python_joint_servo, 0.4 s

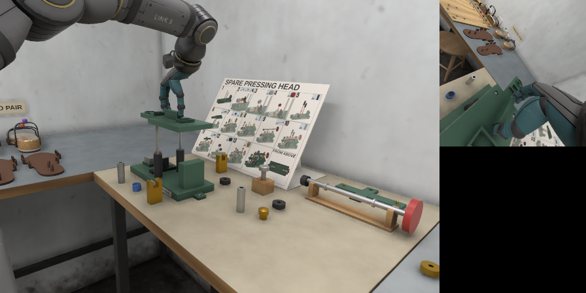R joints -29 45 -20 52 51 73 -88, 555 277 1014, 12 0 -99, -3 100 0, 57, tips 16 9 105, 19 75 106, 3 82 105. Torso joints 512. Base. Camera 164 -355 1117, 63 73 -25, 76 -65 3
arm.servo_j([-0.511, 0.779, -0.356, 0.913, 0.885, 1.281, -1.530])
arm.gripper.move(0.057)
arm.move_thumb(0.016, 0.009, 0.105)
arm.move_index(0.019, 0.075, 0.106)
arm.move_middle(0.003, 0.082, 0.105)
torso.move(0.512)
base.move(0.000, 0.000, 0.000)

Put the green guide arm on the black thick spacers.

arm.servo_j([-0.514, 0.778, -0.350, 0.949, 0.888, 1.255, -1.554])
arm.gripper.move(0.042)
arm.move_thumb(0.019, 0.040, 0.098)
arm.move_index(0.017, 0.048, 0.103)
